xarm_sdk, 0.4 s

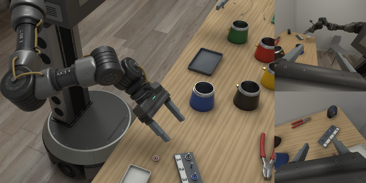R 649 -405 121, 76 -6 -64, -8 -100 -1, 80. L 549 109 254, -18 -97 -17, -98 17 5, 110. Camera 864 -1015 860, -35 64 -68, 89 46 -2
right.set_servo_cartesian([649.5, -405.1, 120.7, -179.6, -50.0, -5.1])
right.set_gripper_position(617)
left.set_servo_cartesian([549.2, 109.2, 254.3, 165.0, -79.8, -85.3])
left.set_gripper_position(850)

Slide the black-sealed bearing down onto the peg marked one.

finish()
